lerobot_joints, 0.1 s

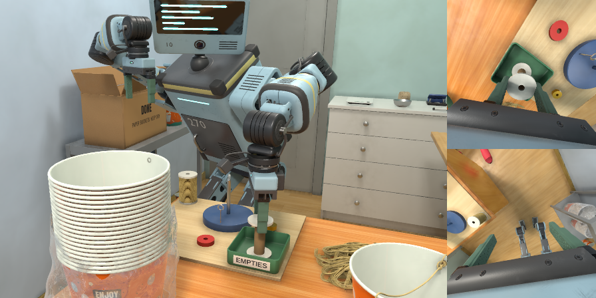R joints 153 8 -83 87 118 -101 84, 431 29 294, 0 0 -100, 0 -100 0, 110. L joints -9 123 15 70 126 -70 126, 521 599 95, 1 0 -100, -69 -72 0, 51. Torso joints 294. Base. Camera 1157 1096 485, -69 -67 -27, -70 72 2
{"right_j1.pos": 152.7, "right_j2.pos": 7.5, "right_j3.pos": -83.4, "right_j4.pos": 87.2, "right_j5.pos": 118.3, "right_j6.pos": -100.7, "right_j7.pos": 84.1, "right_grip.pos": 100, "left_j1.pos": -8.6, "left_j2.pos": 123.2, "left_j3.pos": 14.9, "left_j4.pos": 69.8, "left_j5.pos": 125.6, "left_j6.pos": -70.5, "left_j7.pos": 126.4, "left_grip.pos": 46, "t1.pos": 294.1, "forward.pos": 0.0, "left.pos": 0.0, "turn_left.pos": 0.0}

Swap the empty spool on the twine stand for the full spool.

{"right_j1.pos": 152.7, "right_j2.pos": 7.5, "right_j3.pos": -83.5, "right_j4.pos": 87.2, "right_j5.pos": 118.3, "right_j6.pos": -100.7, "right_j7.pos": 84.0, "right_grip.pos": 100, "left_j1.pos": -8.7, "left_j2.pos": 123.2, "left_j3.pos": 14.9, "left_j4.pos": 69.8, "left_j5.pos": 125.6, "left_j6.pos": -70.3, "left_j7.pos": 126.4, "left_grip.pos": 62, "t1.pos": 294.1, "forward.pos": 0.1, "left.pos": 0.1, "turn_left.pos": 0.0}
